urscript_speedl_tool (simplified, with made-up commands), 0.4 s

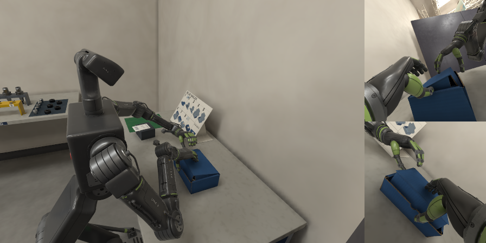R 54 663 810, 22 96 18, 72 -28 63, 85, tips 16 -2 125, 21 99 125, 4 96 125, -12 95 122, -27 95 107. L 68 651 949, 29 47 -84, -39 85 35, 49, tips 16 -16 125, 21 -80 125, 4 -80 125, -13 -80 122, -28 -82 109. Base. Camera 1569, 2 45 89, 100 -5 0

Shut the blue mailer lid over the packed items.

right: speedl(in_tool([-0.003, -0.022, -0.001, 0.15, 0.01, 0.00]), a=5)
right: rq_move(33)
right: set_thumb([-0.001, 0.003, 0.000])
right: set_index([0.001, -0.007, 0.000])
right: set_middle([0.000, 0.000, 0.000])
right: set_ring([0.000, 0.000, 0.000])
right: set_little([0.000, 0.000, 0.000])
left: speedl(in_tool([0.005, -0.011, -0.041, -0.02, -0.05, -0.01]), a=5)
left: rq_move(66)
left: set_thumb([-0.002, 0.006, -0.003])
left: set_index([0.000, 0.000, 0.000])
left: set_middle([0.000, 0.000, 0.000])
left: set_ring([0.000, 0.000, 0.000])
left: set_little([0.000, 0.000, 0.000])
set_base([0.000, 0.000, 0.000])
